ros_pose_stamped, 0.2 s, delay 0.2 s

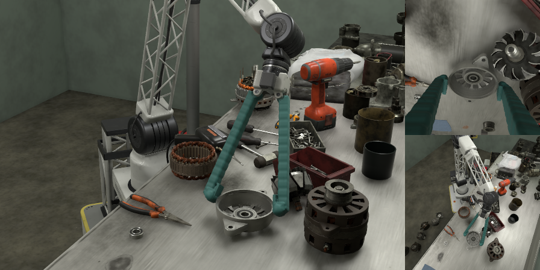R 919 -9 50, 46 -41 -79, 68 74 0, 135. Camera 1947 -485 715, -86 31 -41, 34 94 0
pose: {position: {x: 0.9187, y: -0.0090, z: 0.0502}, orientation: {x: 0.343, y: 0.881, z: -0.116, w: 0.304}}
gripper: {position: 0.1351}

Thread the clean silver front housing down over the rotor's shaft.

pose: {position: {x: 0.9139, y: -0.0182, z: 0.0802}, orientation: {x: 0.343, y: 0.881, z: -0.116, w: 0.304}}
gripper: {position: 0.1209}
